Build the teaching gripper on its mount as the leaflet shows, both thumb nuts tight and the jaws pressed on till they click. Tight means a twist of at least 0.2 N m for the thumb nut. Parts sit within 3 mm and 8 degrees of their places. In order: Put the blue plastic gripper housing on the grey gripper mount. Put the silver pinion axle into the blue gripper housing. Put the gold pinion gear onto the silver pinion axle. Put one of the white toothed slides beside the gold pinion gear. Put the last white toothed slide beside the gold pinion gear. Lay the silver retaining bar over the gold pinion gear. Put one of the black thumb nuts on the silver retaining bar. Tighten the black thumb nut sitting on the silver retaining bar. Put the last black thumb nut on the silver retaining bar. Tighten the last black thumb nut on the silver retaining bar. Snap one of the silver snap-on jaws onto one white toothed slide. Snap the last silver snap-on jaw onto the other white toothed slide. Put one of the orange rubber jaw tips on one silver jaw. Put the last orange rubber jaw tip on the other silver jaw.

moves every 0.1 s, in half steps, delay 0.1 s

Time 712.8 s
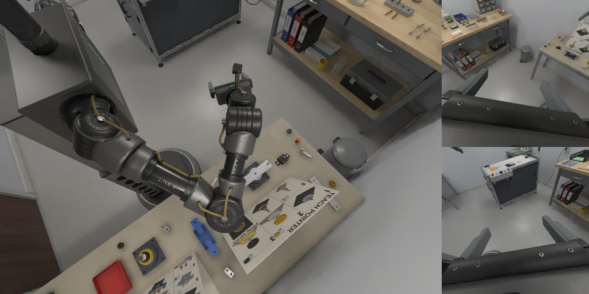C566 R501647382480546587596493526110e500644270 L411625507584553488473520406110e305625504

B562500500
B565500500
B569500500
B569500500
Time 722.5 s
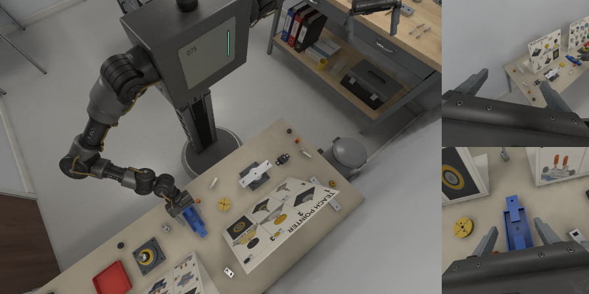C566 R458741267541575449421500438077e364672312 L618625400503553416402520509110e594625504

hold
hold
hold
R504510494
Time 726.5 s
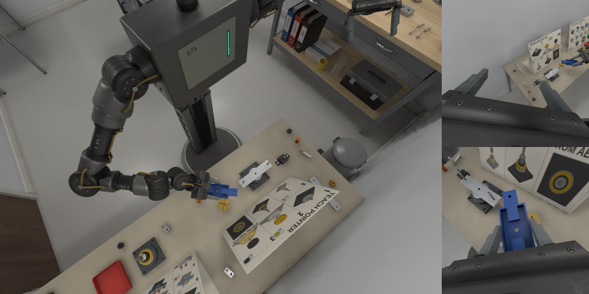C566 R488727295565576493491499400059e380672295 L618625400503553416402520509110e594625504

R550490554502458500500
R548492554500458500500
R546496552500458500500
R544498551500460500500
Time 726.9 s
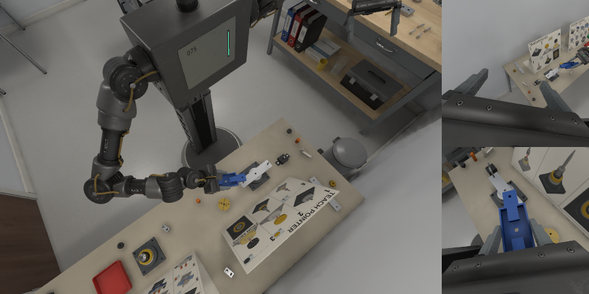C566 R499724308564576515524500403059e393675290 L618625400503553416402520509110e594625503

R540498547500462500500
R536498543500466500500
R529498536500472500500
R524500528500478500500
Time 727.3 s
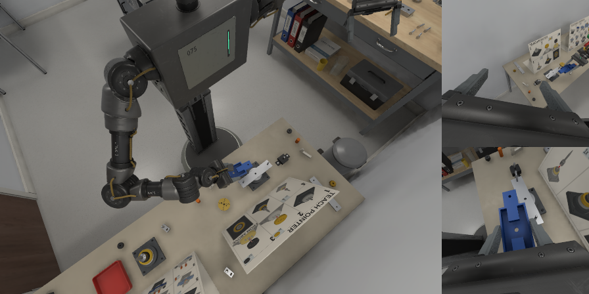C566 R507724317557576532549500413059e407677287 L618625400503553416402520509110e594625503

R518498521500484500500
R511498515500488500500
R507498507
hold
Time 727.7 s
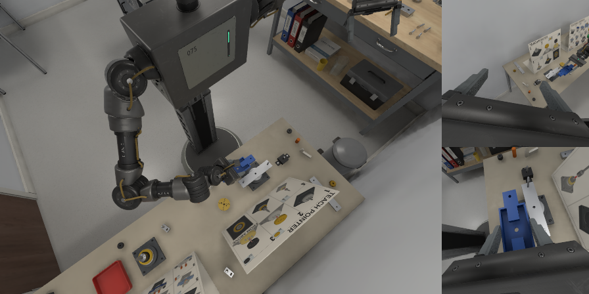C566 R511724322553576538559500419059e415678286 L618625400503553416402520509110e594625503

hold
hold
R518500497
R540500493
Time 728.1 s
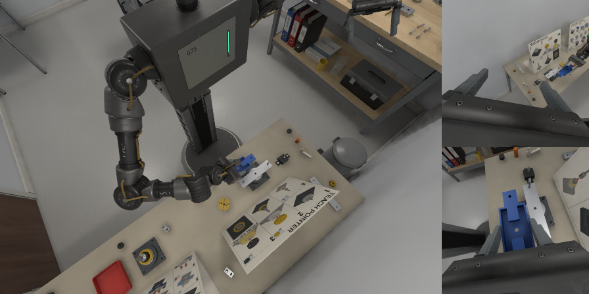C566 R512724322552576539560500420059e415678286 L618625400503553416402520509110e594625503

R559500491
R571500490502500498500
R569500490
R559502491
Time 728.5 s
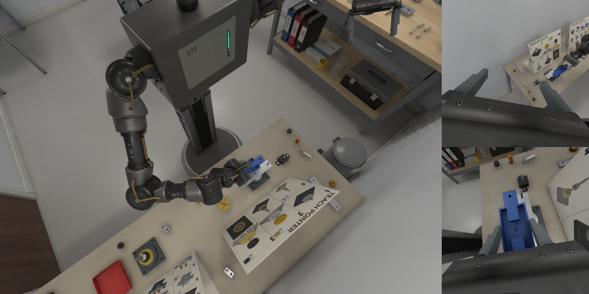C566 R522725321553575539560500420059e426679286 L618625400503553416402520509110e594625504

R544502493
R530504496
R516500497
hold
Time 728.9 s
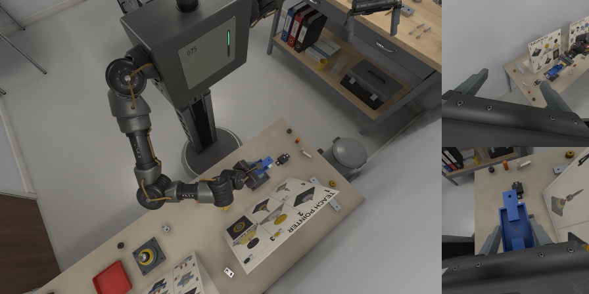C566 R532725319553575540560500420059e435679286 L618625400503553416402520509110e594625503

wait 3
R500500500
R500502500
R500504502
R498506502
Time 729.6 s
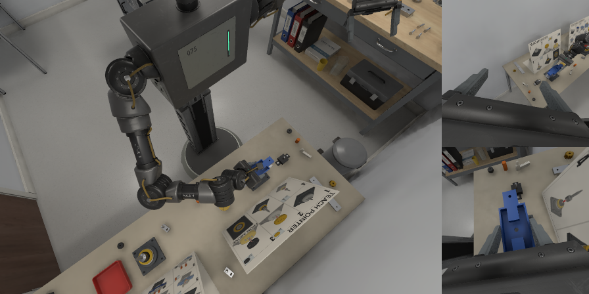C566 R533726319553575540560500420059e435679286 L618625400503553416402520509110e594625503

R498506500
R500506500
R500506500
R500508500
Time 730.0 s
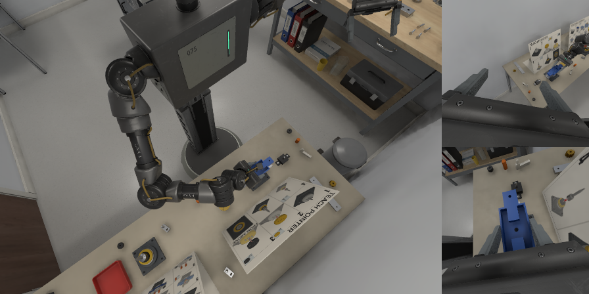C566 R533727319553575540560500420059e435679287 L618625400503553416402520509110e594625503

R498508500
R500508500
R500508500
R502506498
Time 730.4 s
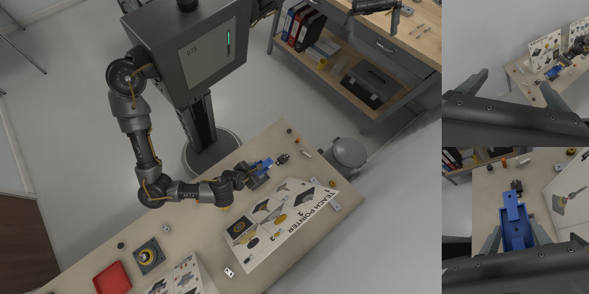C566 R533729319553575540560500420059e435680287 L618625400503553416402520509110e594625503

hold
R500502500
R496502504
R498502500500500500500
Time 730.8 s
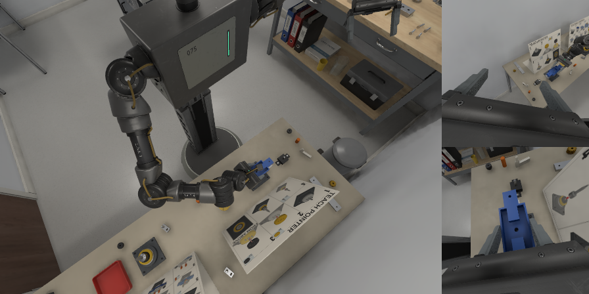C566 R533729319553575539560500420059e435680287 L618625400503553416402520509110e594625503

R502502496
R500500500
R496500504
R496500502
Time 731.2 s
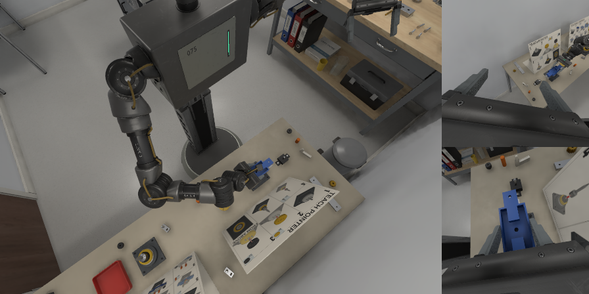C566 R533730319553575539560500420059e435680287 L618625400503553416402520509110e594625503

R500500500
hold
hold
hold
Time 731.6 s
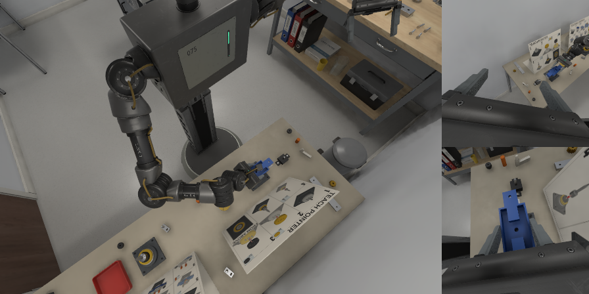C566 R533730319553575539560500420059e435680288 L618625400503553416402520509110e594625503

R500502500
R500506500e499508508
R500510500
R498510500
R500510500
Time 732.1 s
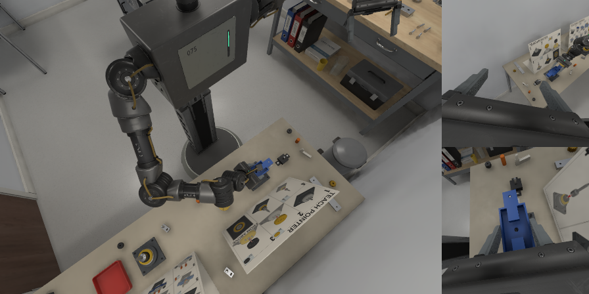C566 R533731319553575539560500420059e435681289 L618625400503553416402520509110e594625503

R500510500
R500510500
R500510500
R500510500
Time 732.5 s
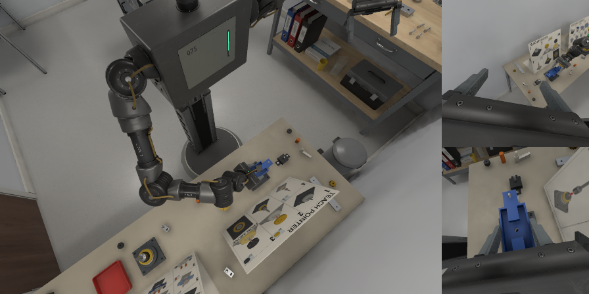C566 R533734319553575539560500420059e435682289 L618625400503553416402520509110e594625504

R500510500
R498508500
R498506500
hold
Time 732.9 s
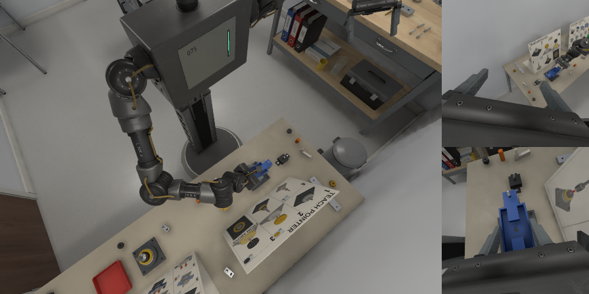C566 R533736319553575539560500420059e435683290 L618625400503553416402520509110e594625504

R500502500
hold
hold
R500500500
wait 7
R500500500500500500510
R500500500500500500509
hold
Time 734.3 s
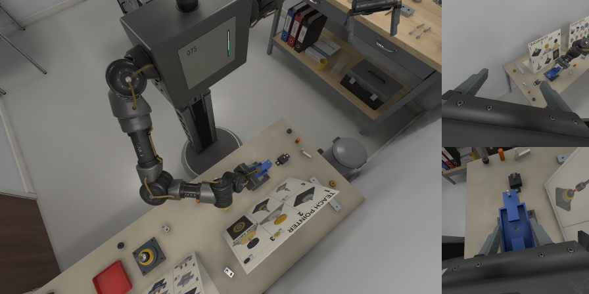C566 R533736319553575539560500420059e435683290 L618625400503553416402520509110e594625504

hold
hold
hold
R500484500
R500468502500502500500
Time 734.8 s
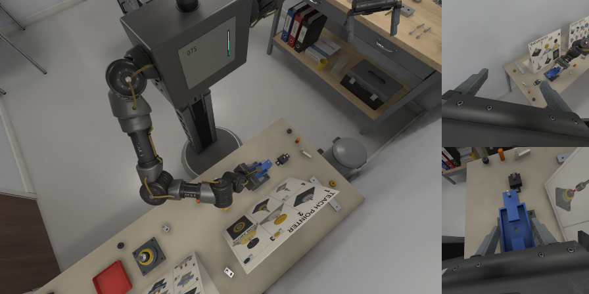C566 R533736319553575539560500420068e435683290 L618625400503553416402520509110e594625504

R506458504500508500500
R515458509500514500460
R529466516500524498460
R540480523500532498460
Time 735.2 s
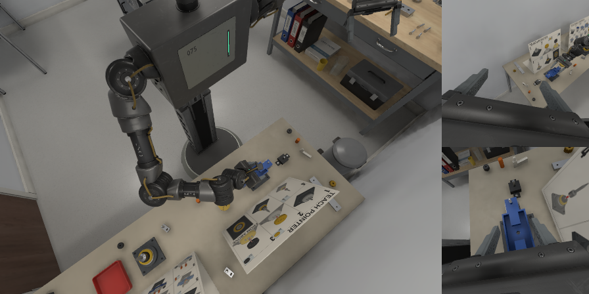C566 R534729320555575537556500417068e435682289 L618625400503553416402520509110e594625504

R544490529502538498472
R547494530502540498500
R549500532500542498500
R549504530500542498500
